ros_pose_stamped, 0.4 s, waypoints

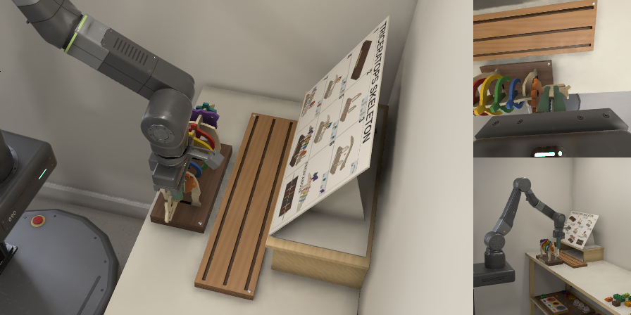R 550 22 149, 0 5 -100, 7 -100 -5, 6. Camera 880 -601 1072, -20 62 -76, 95 32 0
pose: {position: {x: 0.5500, y: 0.0218, z: 0.1487}, orientation: {x: -0.999, y: -0.035, z: 0.000, w: 0.027}}
gripper: {position: 0.0055}

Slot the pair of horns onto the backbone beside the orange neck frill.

pose: {position: {x: 0.5500, y: 0.0225, z: 0.1406}, orientation: {x: -0.999, y: -0.035, z: 0.004, w: 0.029}}
gripper: {position: 0.0000}
